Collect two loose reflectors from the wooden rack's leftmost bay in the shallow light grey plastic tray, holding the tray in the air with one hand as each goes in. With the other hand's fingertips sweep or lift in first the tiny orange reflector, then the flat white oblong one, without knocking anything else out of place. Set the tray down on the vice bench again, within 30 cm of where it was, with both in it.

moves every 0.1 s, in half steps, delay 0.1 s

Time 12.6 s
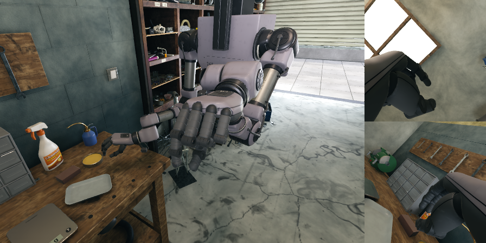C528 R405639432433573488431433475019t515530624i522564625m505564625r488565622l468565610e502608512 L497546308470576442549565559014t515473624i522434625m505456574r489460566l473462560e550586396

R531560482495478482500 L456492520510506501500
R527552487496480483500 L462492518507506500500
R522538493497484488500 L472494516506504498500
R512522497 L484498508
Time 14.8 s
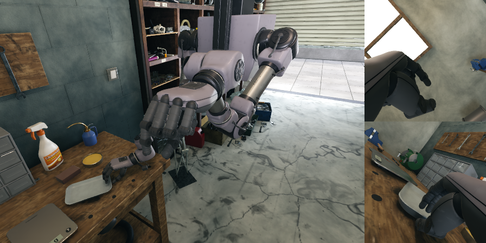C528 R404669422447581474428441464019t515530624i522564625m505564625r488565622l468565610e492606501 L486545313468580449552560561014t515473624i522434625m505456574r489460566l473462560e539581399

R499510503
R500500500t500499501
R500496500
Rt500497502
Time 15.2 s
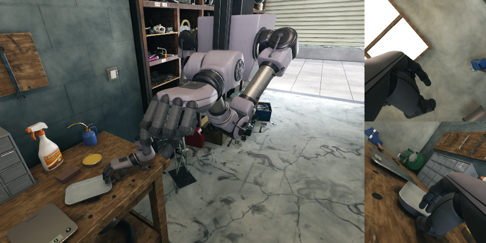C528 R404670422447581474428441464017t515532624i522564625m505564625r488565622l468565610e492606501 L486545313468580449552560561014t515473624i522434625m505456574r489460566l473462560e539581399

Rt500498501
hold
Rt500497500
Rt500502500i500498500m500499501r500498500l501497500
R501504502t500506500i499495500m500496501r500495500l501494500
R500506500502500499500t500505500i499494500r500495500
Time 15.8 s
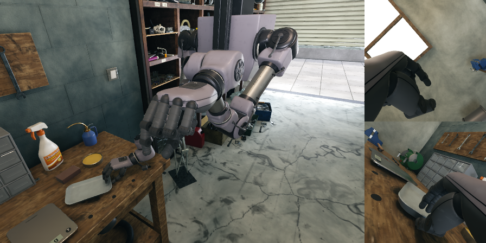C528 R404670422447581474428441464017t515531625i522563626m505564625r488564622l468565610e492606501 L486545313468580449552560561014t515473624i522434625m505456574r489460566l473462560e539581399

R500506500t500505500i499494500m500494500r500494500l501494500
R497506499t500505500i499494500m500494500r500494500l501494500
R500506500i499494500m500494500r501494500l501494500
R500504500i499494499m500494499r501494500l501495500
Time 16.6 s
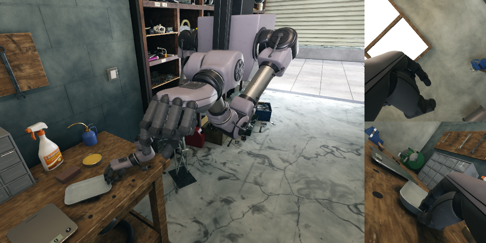C528 R404671422448581474427442464000t515541625i521555626m505555625r489555622l471552610e491606500 L486545313468580449552560561014t515473624i522434625m505456574r489460566l473462560e539581399

Rr500495498
Rt504526488i499483493m500492497
Rt504525488
hold
Rm500493496
R499500503499502503500
R499498506499502506500
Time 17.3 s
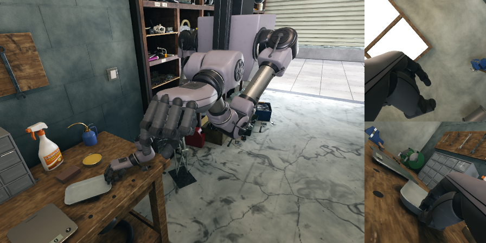C528 R404671422447581474427442464000t515543624i521554626m505555625r489555622l471550610e491606500 L486545313468580449552560561014t515473624i522434625m505456574r489460566l473462560e539581399

R498496508498504508500
R497488509499504513500
R497478507498502518500
R499466503497500524500
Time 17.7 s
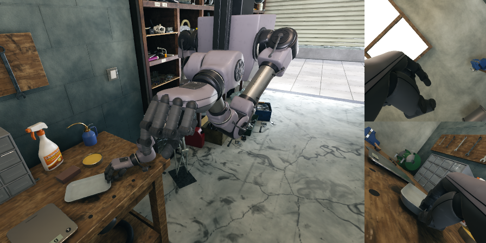C528 R403670424442578475430437466000t515543624i521554626m505554625r489554622l471550610e494606499 L486545313468580449552560561014t515473624i522434625m505456574r489460566l473462560e539581399

R501452497493496526500
R497440492492490527500
R484440494493480522500i498481491
R469444501494470516500
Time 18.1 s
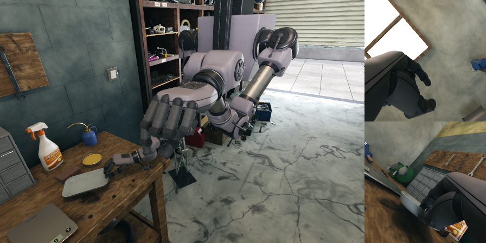C528 R402661423431566470443425466000t516543624i521555626m505555625r489554622l471550610e499607498 L486545313468580449552560561014t515473624i522434625m505456574r489460566l473462560e539581399

R462456508496468508500
R464466512499472503500
R470472513500478500500
R476472514498480501500
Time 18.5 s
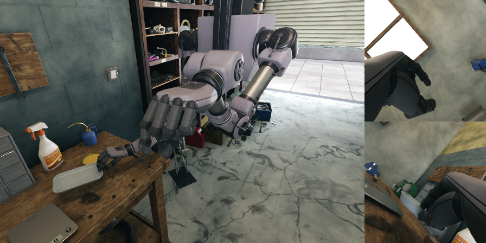C528 R396651424435561454456421458000t516543624i521555626m505555625r489554622l471550610e494607503 L486545313468580449552560561014t515473624i522434625m505456574r489460566l473462560e539581399

R481472510498480501500
R485468503499478503500
R494464494499474503500
R504462485498470501500
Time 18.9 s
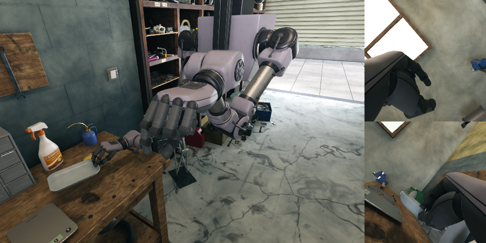C528 R392645425442561445463421451000t516543623i521556626m505555625r489554622l471550610e488606507 L486545313468580449552560561014t515473624i522434625m505456574r489460566l473462560e539581399

R519464471497464499500
R531466460497462499500
R543468450498460501500
R551472447498460501500
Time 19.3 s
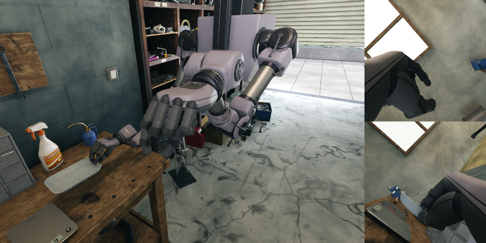C528 R395638419457560433476421444000t516543623i521555626m505555625r489554622l471550610e482605509 L486545313468580449552560561014t515473624i522434625m505456574r489460566l473462560e539581399

R559474444499460498500
R566472440499460498500
R568470436498460501500m500494497r500495498
R570466435497460499500
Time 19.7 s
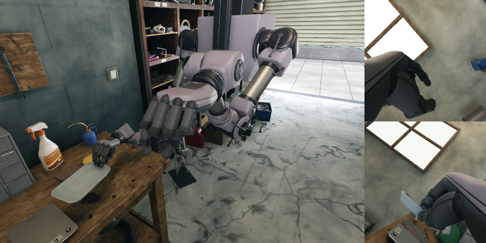C528 R408633408477561424492421439000t516543623i521555626m505555625r489554622l471550610e479603506 L486545313468580449552560561014t515473624i522434625m505456574r489460566l473462560e539581399

R575460431497460499500
R575456431497460499500
R574452434497462499500
R576448433497462499500
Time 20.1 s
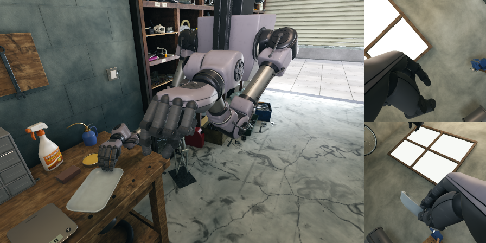C528 R424626394499561420509421440000t516543623i521556626m505555625r489553622l471550610e477602497 L486545313468580449552560561014t515473624i522434625m505456574r489460566l473462560e539581399

R577444435498464501500
R573440437498464501500
R573434440497466499500
R572430443499466498500
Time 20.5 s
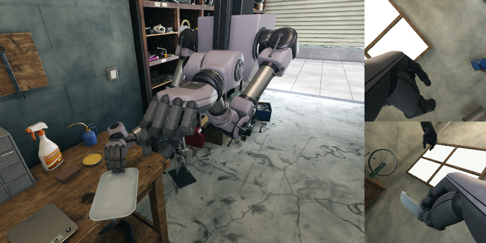C528 R440615381519561423525421444000t516543623i521556626m505555625r489553622l471550610e476598486 L486545313468580449552560561014t515473624i522434625m505456574r489460566l473462560e539581399

R574428446499466498500
R572426450497466499500
R573426454497468499500
R572428460497470499500
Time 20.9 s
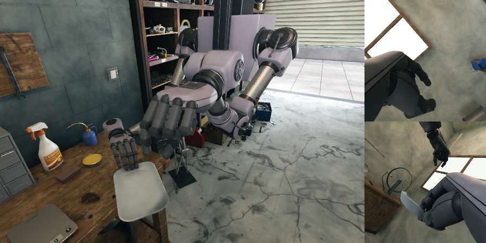C528 R456601370537561430537421451000t516543623i521556626m505555625r489553622l471550610e476593473 L486545313468580449552560561014t515473624i522434625m505456574r489460566l473462560e539581399

R564436467499472498500
R554444474500476500500
R531466485500486500500
hold
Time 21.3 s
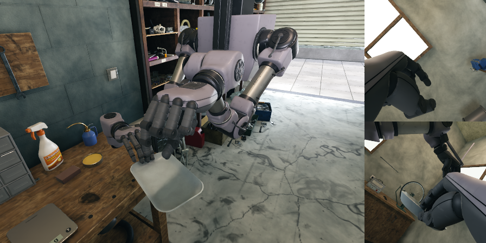C528 R470588363550561439546421459000t516543623i521556626m505555625r489553622l471550610e477586463 L486545313468580449552560561014t515473624i522434625m505456574r489460566l473462560e539581399

hold
hold
hold
B496498494
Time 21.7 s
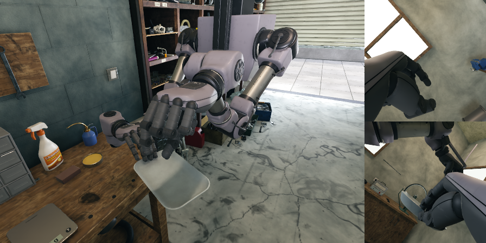C528 R471586362551561440547421460000t516543623i521556626m505555625r489553622l471550610e477585461 L486545313468580449552560561014t515473624i522434625m505456574r489460566l473462560e539581399

R500500500499500498500 B489493484
Rt503524489i498480491m500495498 B480488471
B472483459
B464480449
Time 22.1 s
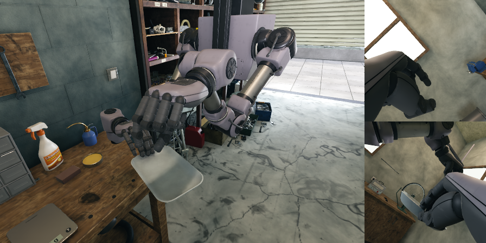C528 R467586370549560437545421459000t516543623i521556626m505555625r489553622l471550610e477585469 L480545320466580451555560559014t515473624i522434625m505456574r489460566l473462560e536581404

B458477441
B452474432
B449472427
B445471422
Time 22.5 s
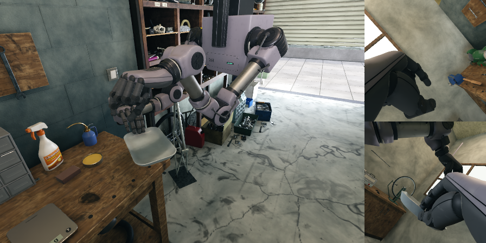C528 R455586405538561430537421452000t516543624i521556626m505555625r489554622l471550610e481585501 L459545354458580457564559549014t515473624i522434625m505456574r489460566l473462560e528581427

B444471420
R503500501 B444471420
B444470420
B447471425
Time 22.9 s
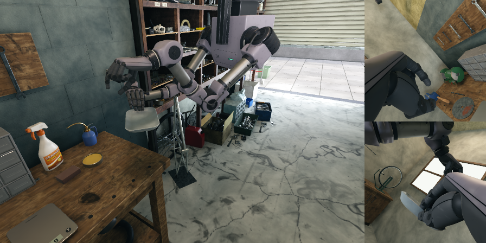C528 R447586455521560423525421445000t516543624i521556626m505555625r489553622l471550610e495585543 L439545404449580468573559533014t515473624i522434625m505456574r489460566l473462560e524580460

B451474430
B456477437
B463479446
B470482456
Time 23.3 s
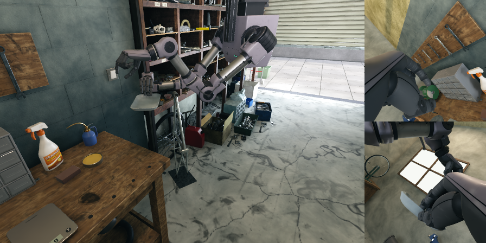C528 R450586502504560420513421440000t516543624i521556626m505555625r489554622l471550610e515585577 L432545454444580479579559517014t515473624i522434625m505456574r489460566l473462560e526581490

B476486465
B484491477
B493496489
B498496493
